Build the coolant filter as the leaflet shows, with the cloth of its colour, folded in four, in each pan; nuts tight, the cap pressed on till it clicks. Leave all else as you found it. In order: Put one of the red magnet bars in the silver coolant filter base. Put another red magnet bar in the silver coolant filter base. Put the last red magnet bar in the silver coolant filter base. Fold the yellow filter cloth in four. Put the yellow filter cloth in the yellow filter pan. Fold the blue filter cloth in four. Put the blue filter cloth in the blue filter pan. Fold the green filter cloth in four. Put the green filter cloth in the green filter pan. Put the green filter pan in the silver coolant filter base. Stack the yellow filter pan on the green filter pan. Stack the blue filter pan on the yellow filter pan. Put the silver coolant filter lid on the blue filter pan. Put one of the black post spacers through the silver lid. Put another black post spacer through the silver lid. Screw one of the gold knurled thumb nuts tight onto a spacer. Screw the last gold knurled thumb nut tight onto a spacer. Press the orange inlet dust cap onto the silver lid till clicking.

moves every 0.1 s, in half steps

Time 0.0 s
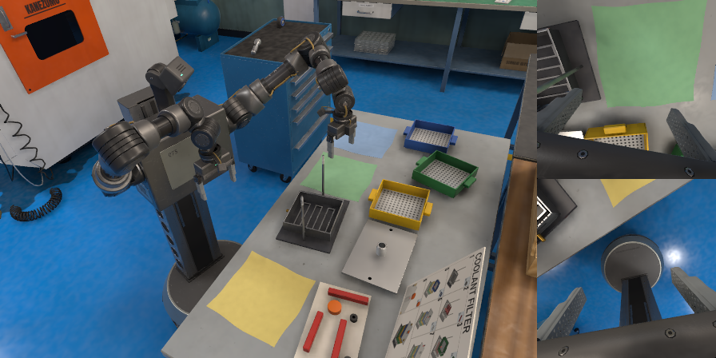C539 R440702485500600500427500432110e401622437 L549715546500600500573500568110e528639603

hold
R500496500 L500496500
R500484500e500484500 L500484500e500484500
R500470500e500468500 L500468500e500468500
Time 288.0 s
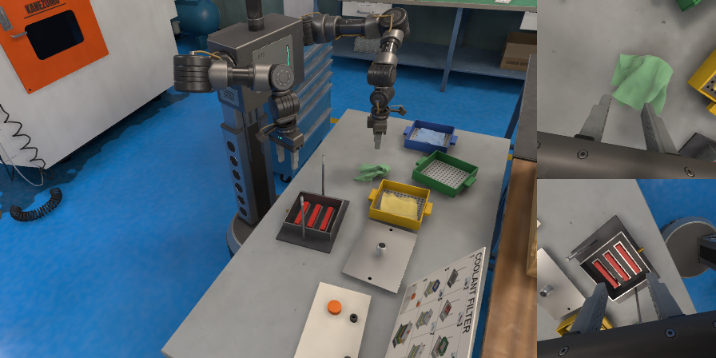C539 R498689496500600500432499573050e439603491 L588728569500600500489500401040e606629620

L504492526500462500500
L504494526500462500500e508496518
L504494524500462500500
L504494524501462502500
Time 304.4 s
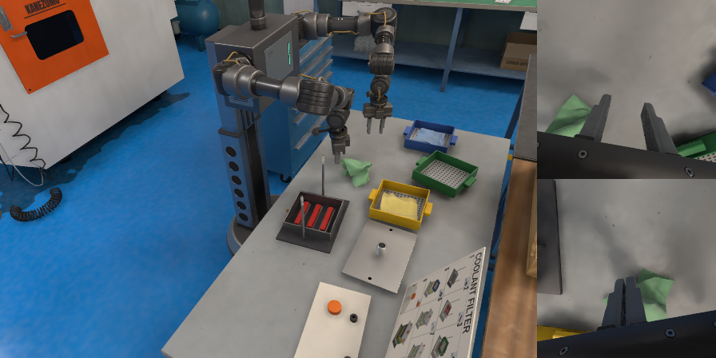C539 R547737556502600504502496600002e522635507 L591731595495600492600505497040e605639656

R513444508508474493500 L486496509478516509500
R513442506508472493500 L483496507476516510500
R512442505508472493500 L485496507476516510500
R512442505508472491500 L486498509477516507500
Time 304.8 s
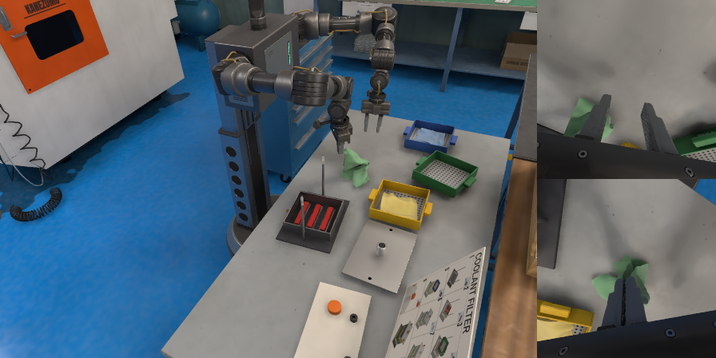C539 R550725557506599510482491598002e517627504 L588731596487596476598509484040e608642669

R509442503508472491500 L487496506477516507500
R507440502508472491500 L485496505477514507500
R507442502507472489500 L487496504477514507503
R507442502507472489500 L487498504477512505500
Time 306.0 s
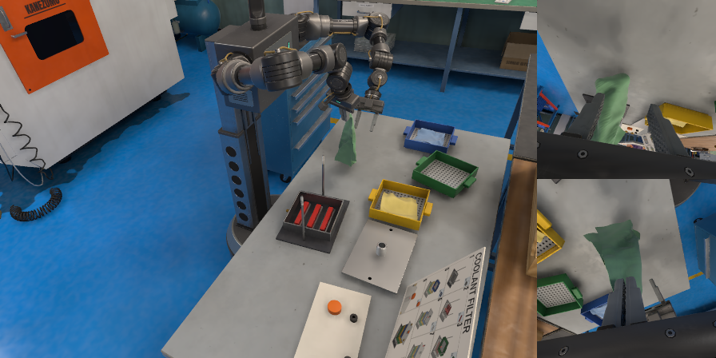C539 R554688559517594530426492566002e498608495 L579729598467573440590505456056e607657699

R504444501504472486500 L484496497480506504503
R503452501502476487500 L489496497482504504500
R503462501503480489500e479480499 L491496497486504502500
R501474502502486493500e485484499 L493498498490502501500
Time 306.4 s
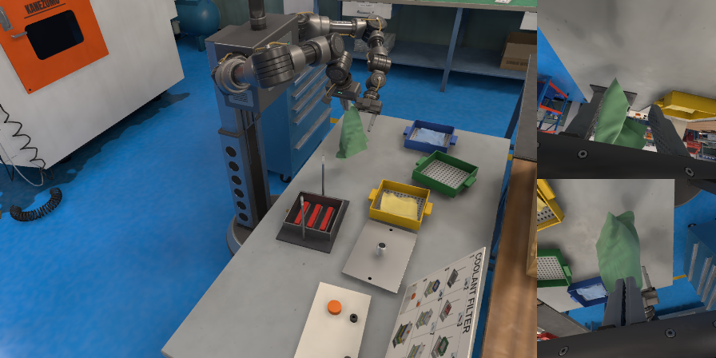C539 R555678559520591536415498552002e493604494 L577728597463564433588500452059e605661703

R500482500501490496500 L494500500494500502500
R500490500 L497500499496500501500
hold
hold
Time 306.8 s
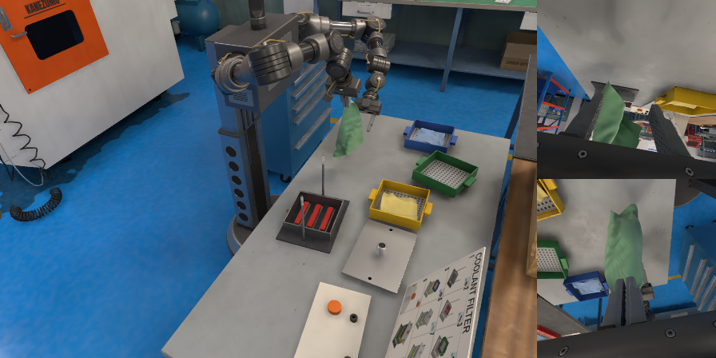C539 R555675559520591537413500549002e491603494 L576728597462561431588500452059e605662704

hold
hold
hold
R500500500
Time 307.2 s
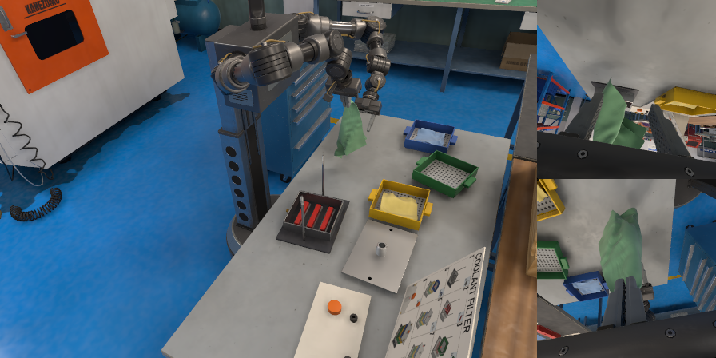C539 R555675559520591537413500549002e491603494 L576728597462561431588500452059e605662704

hold
hold
hold
hold
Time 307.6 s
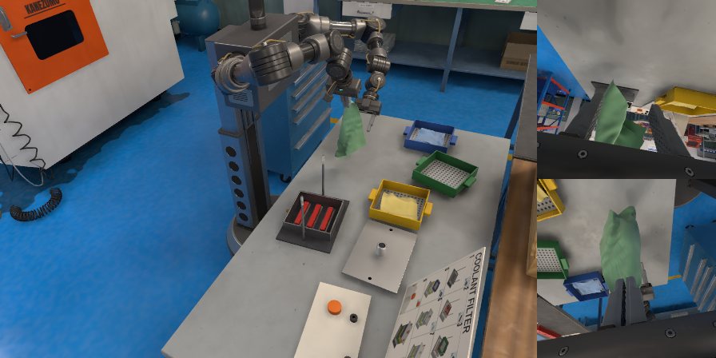C539 R555675559520591537413500549002e492603494 L576728597462561431588500452059e605662704

hold
hold
hold
hold
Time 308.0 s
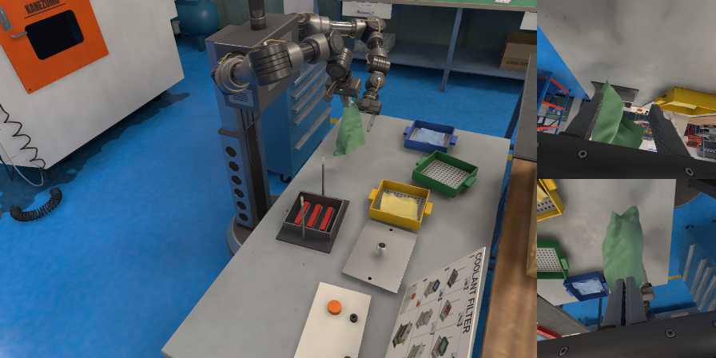C539 R555675559520591537413500549002e492603494 L576728597462561431588500452059e605662704

hold
hold
hold
hold
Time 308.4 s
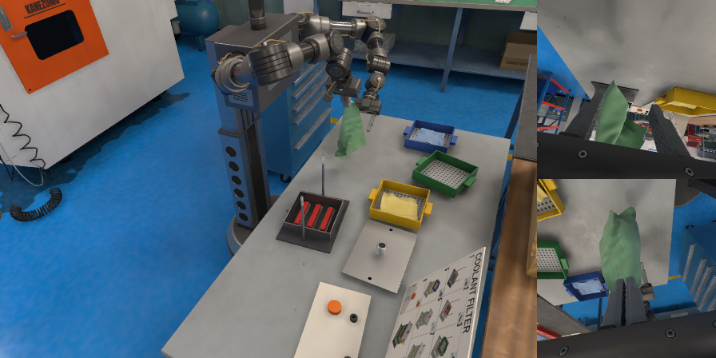C539 R555675559520591537413500549002e492603494 L576728597462561431588500452059e605662704

hold
hold
hold
hold
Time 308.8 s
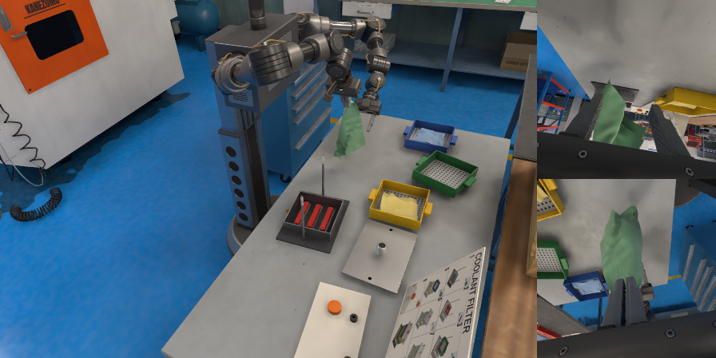C539 R555675559520591537413500549002e492603494 L576728597462561431588500452059e605662704

hold
hold
hold
hold
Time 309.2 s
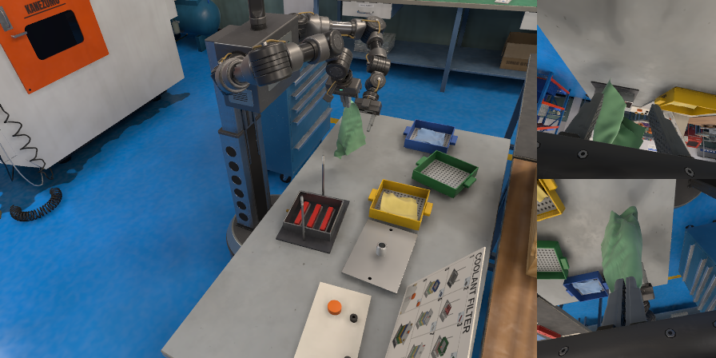C539 R555675559520591537413500549002e492603494 L576728597462561431588500452059e605662704

hold
hold
hold
hold
